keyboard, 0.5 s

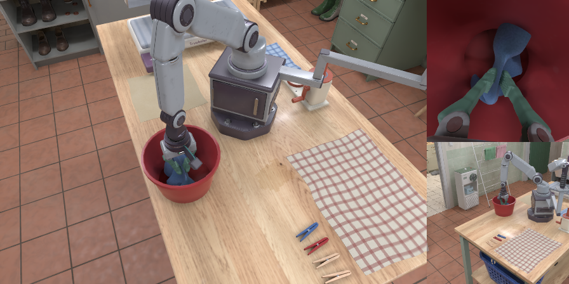R -103 737 501, 0 100 0, -93 0 -37, 4. Camera 804, -1 78 63, 100 2 0

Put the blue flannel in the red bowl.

> f2 x4
